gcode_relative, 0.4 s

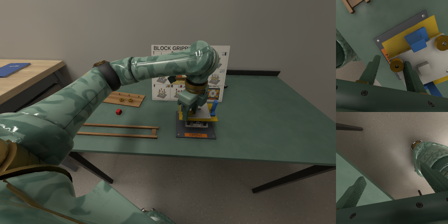R 387 -350 198, 1 0 -100, -100 5 -1, 110. L 495 109 119, 0 0 -100, 96 -27 0, 46. Base. Head 29 46. Camera 185 38 446, 61 33 -72, 48 -88 0

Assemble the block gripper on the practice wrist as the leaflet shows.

T2 G91 G1 X-13.2 Y-15.2 Z0.6 A-0.3 B0.3 C0.1 S46.5
